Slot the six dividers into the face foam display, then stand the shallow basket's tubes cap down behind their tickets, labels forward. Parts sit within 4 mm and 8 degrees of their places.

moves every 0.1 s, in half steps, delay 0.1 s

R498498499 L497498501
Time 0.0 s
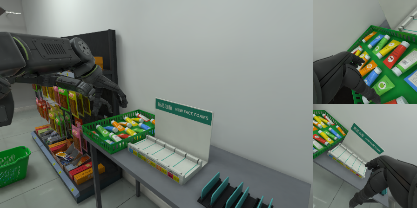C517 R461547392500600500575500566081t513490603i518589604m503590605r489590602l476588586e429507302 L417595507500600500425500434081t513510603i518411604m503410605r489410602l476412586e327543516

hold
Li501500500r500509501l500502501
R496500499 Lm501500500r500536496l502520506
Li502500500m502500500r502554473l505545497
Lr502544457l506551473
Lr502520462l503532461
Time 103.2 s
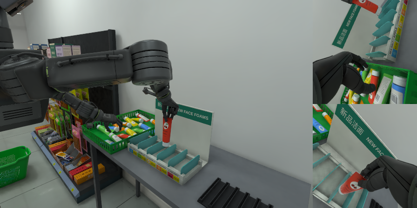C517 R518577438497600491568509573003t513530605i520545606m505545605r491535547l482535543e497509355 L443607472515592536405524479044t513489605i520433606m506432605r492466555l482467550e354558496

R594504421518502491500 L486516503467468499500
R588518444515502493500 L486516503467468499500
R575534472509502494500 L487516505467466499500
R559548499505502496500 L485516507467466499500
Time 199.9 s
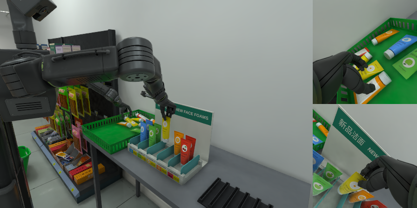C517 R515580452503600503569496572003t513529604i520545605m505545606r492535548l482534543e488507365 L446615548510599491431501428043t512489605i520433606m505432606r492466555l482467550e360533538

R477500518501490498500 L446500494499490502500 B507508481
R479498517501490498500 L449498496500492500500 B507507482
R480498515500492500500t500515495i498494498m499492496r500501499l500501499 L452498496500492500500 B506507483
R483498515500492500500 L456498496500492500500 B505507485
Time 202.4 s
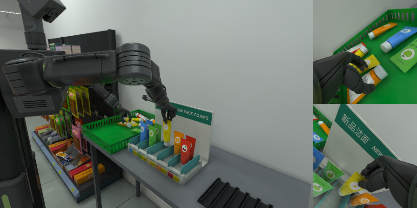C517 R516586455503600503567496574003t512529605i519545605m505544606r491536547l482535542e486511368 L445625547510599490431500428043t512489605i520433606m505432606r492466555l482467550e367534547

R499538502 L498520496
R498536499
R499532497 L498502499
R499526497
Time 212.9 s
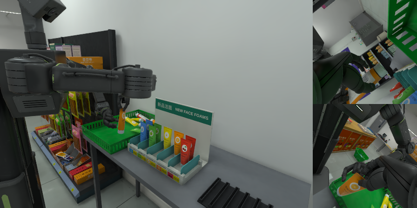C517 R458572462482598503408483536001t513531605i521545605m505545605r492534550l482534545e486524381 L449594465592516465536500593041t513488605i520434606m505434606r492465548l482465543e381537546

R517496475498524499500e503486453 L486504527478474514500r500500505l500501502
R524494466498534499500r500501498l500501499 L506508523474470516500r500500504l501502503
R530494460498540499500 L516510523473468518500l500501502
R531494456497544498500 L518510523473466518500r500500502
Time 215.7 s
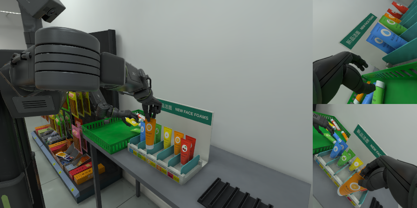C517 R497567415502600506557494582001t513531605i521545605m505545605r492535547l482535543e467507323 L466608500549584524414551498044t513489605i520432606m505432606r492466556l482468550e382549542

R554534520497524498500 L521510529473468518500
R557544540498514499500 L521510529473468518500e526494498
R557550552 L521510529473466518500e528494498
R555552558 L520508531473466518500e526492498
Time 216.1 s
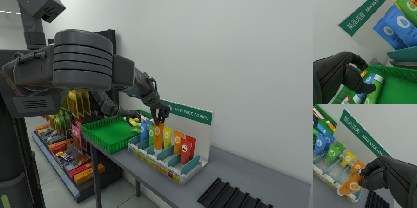C517 R506572418503600503568496573001t513531605i521545605m505545605r492535547l482535543e472507329 L469610505538591518412541476044t513489605i520432606m505432606r492466556l482468550e384549542

R552552558 L518508530473466518500e524494497
R550550557 L518508530473466518500
R546546554 L519510528473468518500
R538536543 L520510531473468518500
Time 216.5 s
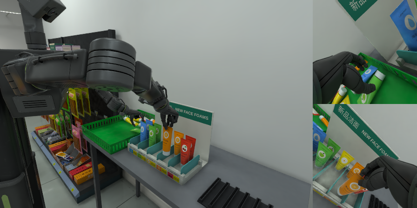C517 R516581428502600503568496573001t513531605i521545605m505545605r492535547l482535543e480510342 L472612510525597509416526452044t513489605i520432606m505432606r492466556l482468550e389548542

R527526531i497492497m500492496r500501500 L520510531473468518500
R515516517 L518508527475468515500
L516506523479472512500
L510504517484480509500
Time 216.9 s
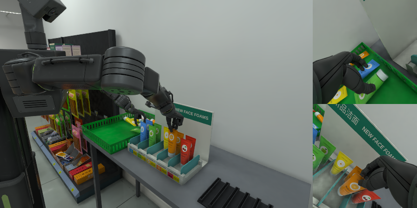C517 R522587434502600503568496573001t513531605i519545605m506545605r492536547l482535543e483513350 L476614515514599496425508434044t513489605i520432606m505432606r492466556l482468550e392548541

Rt502515494i499494497m499493496 L504502508491490506500
L501500503
R497498501
hold
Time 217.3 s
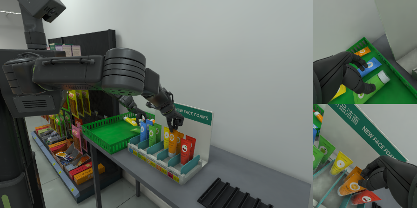C517 R522587434503600503568496573001t513531604i519545605m506544605r492536547l482535543e483514350 L477615517510599490431500427044t513489605i520432606m505432606r492466556l482468550e394548540

hold
hold
hold
L496500499
hold
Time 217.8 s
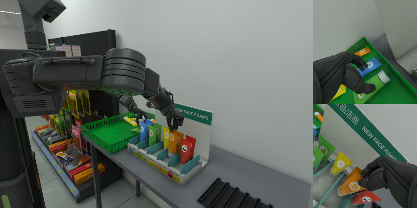C517 R522587435503600503568496573001t514532604i519546605m506544605r492536547l482535543e483514350 L477615517510599490431500428044t513489605i520432606m505432606r492466556l482468550e394548540

hold
hold
R500500500501498498500 L498510499
R503502502501496498500 L497522501
R505510503500494500500 L497538501
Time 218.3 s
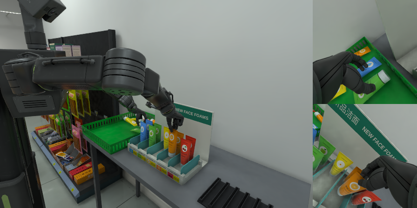C517 R522587435503600504568495573001t514532604i519546605m506544605r492536547l482535543e483514350 L477616517510599490431500428044t513489605i520432606m505432606r492466556l482468550e394548540

R504516505500492500500e505500518 L499546502e511516491
R502524504 L498548499
R499530502 L498544499
R498530499t500514495i499494498 L498538499
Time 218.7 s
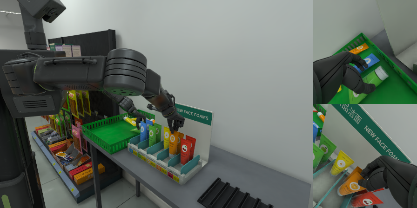C517 R523590436503600504565495576001t514532604i519546605m506544605r492536547l482535543e484514352 L477623517510599490431500428044t513489605i520432606m505432606r492466556l482468550e395551539

R497526498 L498532499
R497518498 L498520499
R498510499
hold
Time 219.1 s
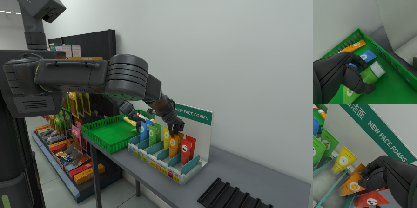C517 R523595435503600504565495576001t513531604i519546605m506544605r492536547l482535543e484518353 L477629517510599490431500428044t513489605i520432606m505432606r492466556l482468550e396554537

hold
Rt500511496i500495498m499495497 L498500499t500497500i500503500m500504500
R497502498t500504499i500498499m499498499 Lt500495500i500505500m500506500
Rt500499500i500501500m500501500 L500502500i500505500
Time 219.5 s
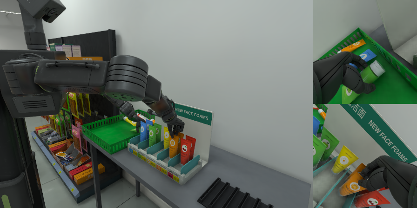C517 R523595436503600504565495576001t513531604i520546605m506545605r492536547l482535543e484518353 L477630517510599490431500428041t513488605i520434606m505434606r492466556l482468550e396554537

R495502497t500499500i499501500m500501500 L500500500t499495500i500506500m500506500
R495500494t500498500i500502500m501502500 Lt499500500i500506500m500501500
R495500494t500498500i500503500m500502500 Li500504500m500500499
Rt500496500i500505500m500504500 Lt500491498i499503499m500505498r500500499
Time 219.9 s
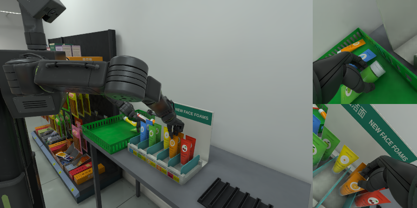C517 R523596435503600504565495576006t513529605i519548605m507547605r492536547l482535543e484518353 L477630517510599490431500428036t513487605i521439606m505437606r492466556l482468550e396554537

Rt500497500i499503500 Lt502481496i499506498m500509497r500500497l501499498
Rt500499500 Lt502476494i498509497m500512496
Li499510498
Ri501500500m500502500r500500501l500500501 Li499511498r500500498l500500498
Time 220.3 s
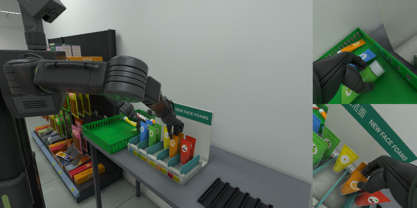C517 R522596435503600504565495576012t513526605i519551605m506550605r492536547l482535543e484518352 L477630517510599490431500428033t513485604i520439605m506438605r492466553l483467548e396554537

Rr500500503l500500503 Lr500500498
R497490498t500496500i501505500m499506500r500499504l500499503 L498490499r500500498l500500498
R493476495t500491500i500510500m499510500r500497504l501498505 L498474499r499500498l500500498
R487454498499502502500i500509500r500498504l501498503 L498448499
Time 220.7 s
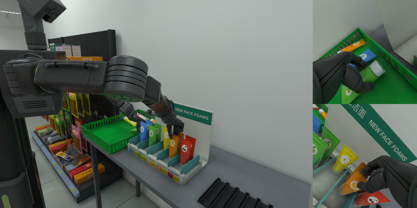C517 R522595435503600504565495576017t513525605i520554605m506554605r492535551l481534546e484518352 L477629517510599490431500428033t513485604i521440605m506438605r492466551l482467546e396554537

R478432507498504503500r500499504l501499502 L497422498t502478495r500500498l500499498
R462428530497508505500r500500502l500500502e500454517 L497402498503502499500e492456521
R442444559495516511500r500500502e510462548 L495394497506506499500e492452521
R426464585494520515500l500500501e516474579 L494406491511512498500r500499499l500499499e496458517
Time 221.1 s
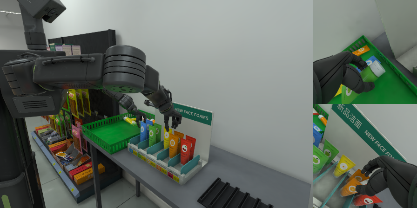C517 R518585437501600503567497574031t513518605i520561605m505561605r492534555l482533549e483512351 L477616517510599491431501428033t513485604i521440605m506438605r492466549l482466544e394549540

R420474598493524517500e516482596 L493434485518522498500
R418478601493524517500e512484606 L491462482527528497500
R418478601493526517500e506486614 L489482478529532496500
R416478600493526517500e499490616 L487490476531534494500t503478495m499512497r499499499
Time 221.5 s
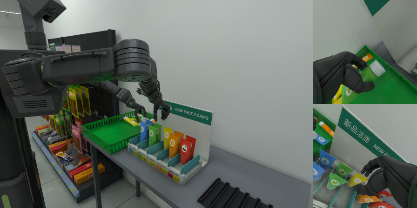C517 R504580454491600499577508563031t513517605i520561605m505562605r492534556l482533550e486508366 L476605515511599502422510438033t513485604i521440605m506438605r492465548l482465543e393543543

R416478600493526517500e492494616 L485494475531534494500
R416478600493524517500e484494618 L485496475531534494500
R416478600493524517500e477498618 L487498476531534494500
R417478598493524517500e469498615 L487496476532534493500
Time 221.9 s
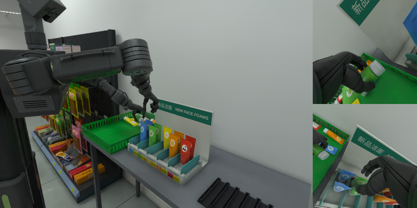C517 R490576471480598496584519550031t513517605i520561605m505562605r492534556l482533550e485506386 L474604512516597517412522458033t514485605i520440605m506439606r491465547l482465543e392543543

R417478598495524518500e463506613 L486496478532532493500
R428482586496522517500e463514599 L485496475531532494500
R442486567496518512500e470526574 L487496476532534496500
R463490540497512508500e480528550 L487498476532534496500
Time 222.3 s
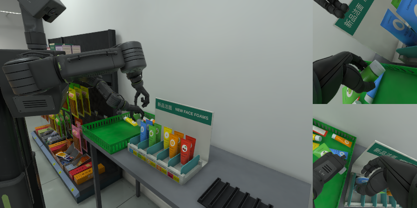C517 R476573488470595496588529537031t513517605i520561605m505562605r492534556l482533550e479506405 L472604509524592531407531481033t514485605i520440605m506439606r491465547l482465543e391544543

R480494518 L487498476532534496500t500478494r500499500
L487496476531534494500
L485496475531534494500
L484496477531534494500
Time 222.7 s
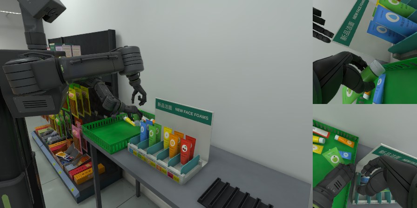C517 R473572492467594496589532533031t513517605i520561605m505562605r492534556l482533550e476509411 L471603505535584542407535507033t514485604i520440605m506439606r491464547l482465543e390544543

L486498478531532494500
L485498480531532494500
L486498478531534494500
L486498478531534494500
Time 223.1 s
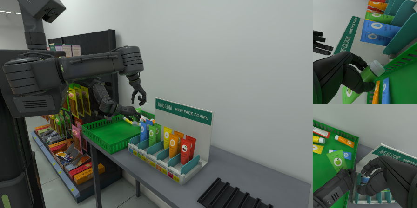C517 R473572492467594496589532533031t513517605i520561605m505562605r492534556l482533550e476509411 L469603502546574549412534532033t514485604i520440605m506439606r491464547l482465543e388544543

L488498479531534494500
L487498481531534494500e496490502
L487498481533534494500
L485498480533534494500
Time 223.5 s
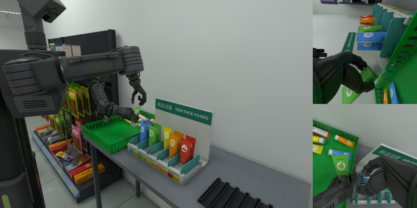C517 R473572492467594496589532533031t513517605i520561605m505562605r492534556l482533550e476509411 L467602499559563551422529555033t514485604i520440605m506439606r491464547l482465543e386544544

L487496481531534494500
L487496481531532494500
L487496481531532494500
L487498481531534494500
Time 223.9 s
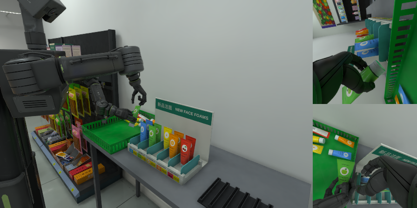C517 R473572492467594496589532533031t513517605i520561605m505562605r492534556l482533550e476509411 L465601496572549548437517576033t514485604i520440605m506439606r491464547l482465543e384542545

L487498481531534494500
L487498481532534496500
L487498481532534496500
L487496484529530496500
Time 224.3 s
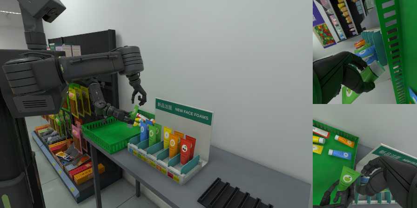C517 R473572492467594496589532533031t513517605i520561605m505562605r492534556l482533550e476509411 L463601493582540542453504588033t514485604i520440605m506439606r491464547l482465543e382540545

L489498485525526495500
L492496490518520495500
L496498492
Le507494500
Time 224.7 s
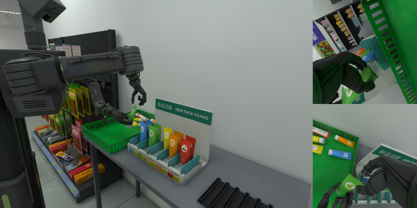C517 R473572492467594496589532533031t513517605i520561605m505562605r492534556l482533550e476509411 L462600491588532534466493594033t514485604i520440606m506439606r491464547l482465543e381539546

hold
hold
hold
R493512500500498500500t500504500i500498500m500498500e500524507 Lt500478495
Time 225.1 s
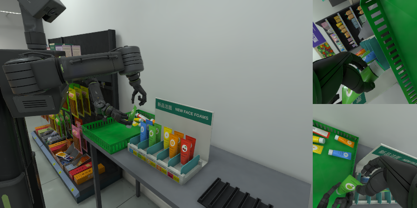C517 R473572492467594496589532533031t513517605i520561605m505562605r492534556l482533550e476509411 L462600490589532534467492594033t514485604i520440606m506439606r491464547l482465543e381538546

R488528504497496501500t500506500i500496500m500495500e499542509
R484540501497496501500i500496500
R484540499t500505500i500496500m500495500
R488528496t500505500i500496500m500495500
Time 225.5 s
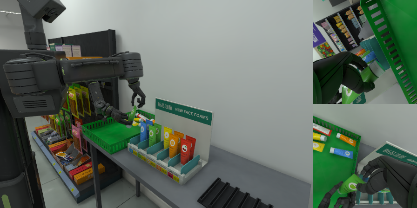C517 R471577493467594494588533534022t513523605i520557605m505557605r492534556l482533550e476514412 L462600490589532534467492594033t513485604i520440605m506439606r491464547l482465543e381538546

Rt499505500i500496500m500495500
Rt499505500i500495500m500495500
Rt500505500i500495500m500495500
Rt500505500i500495500m500495500
